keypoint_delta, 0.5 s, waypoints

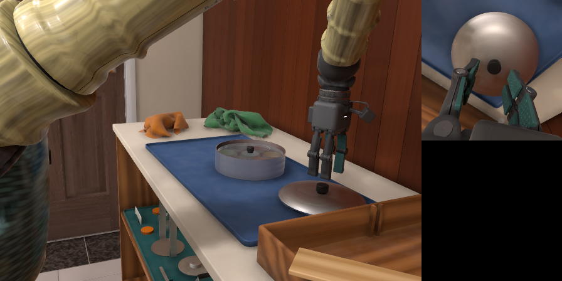R 264 295 841, 0 100 -1, 67 1 74, 50. Camera 386, 1 28 96, 100 -3 0

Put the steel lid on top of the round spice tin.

R499541505
